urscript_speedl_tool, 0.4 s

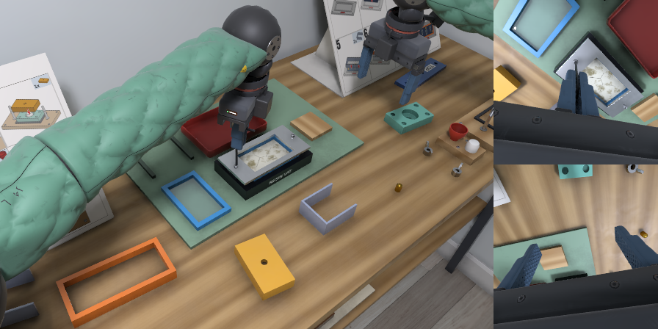R 313 529 785, 0 100 0, 63 0 -78, 100. L 18 547 614, -4 100 2, 35 -1 94, 4. Base. Camera 667, 4 70 71, 100 -6 0

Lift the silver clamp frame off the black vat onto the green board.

speedl(in_tool([0.000, 0.000, 0.000, 0.00, 0.00, 0.00]), a=5) # right
rq_move(22) # right
speedl(in_tool([0.003, -0.004, 0.001, -0.09, -0.02, 2.02]), a=5) # left
rq_move(255) # left
set_base([0.000, 0.000, 0.000])
